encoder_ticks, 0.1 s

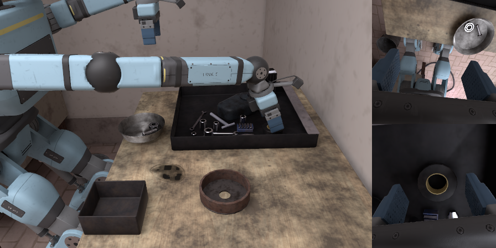R joints 87 1 -106 22 99 -62 15, 906 -146 50, 34 4 -94, 13 -99 0, 86. L joints 103 19 -84 96 103 -98 79, 540 17 278, 0 0 -100, 0 -100 0, 94. Torso joints 283. Camera 724 -946 519, -9 85 -51, 100 6 -7
3037,2059,838,2298,3176,1347,2215,86,3216,2261,1088,3139,3221,930,2945,94,283

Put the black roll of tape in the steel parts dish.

3032,2059,839,2293,3175,1349,2211,86,3216,2260,1088,3139,3221,930,2944,94,283
